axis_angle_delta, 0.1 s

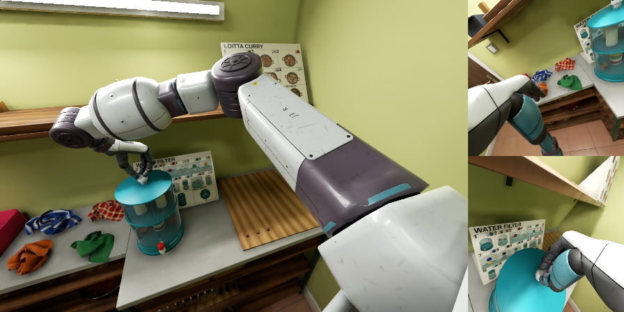R 751 -34 372, 1 1 -100, 27 -96 -1, 6, tips 21 44 153, 33 69 154, 9 71 154. L 549 372 286, 0 0 -100, -100 0 0, 119, tips 21 13 152, 30 -130 154, 6 -130 154. Base. Head -33 31. Camera 115 -48 762, 72 -47 -51, -55 -84 0

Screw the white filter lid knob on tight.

right position: 0.0 0.0 0.4; rotation: -0.28 0.35 -0.89 1.7; gripper: 0.8; thumb: 0.0 0.0 0.0; index: 0.1 0.5 0.2; middle: 0.0 0.1 0.1
left position: 0.1 -0.1 0.0; rotation: -0.92 -0.35 -0.19 0.1
base: 0.0 0.0 0.0
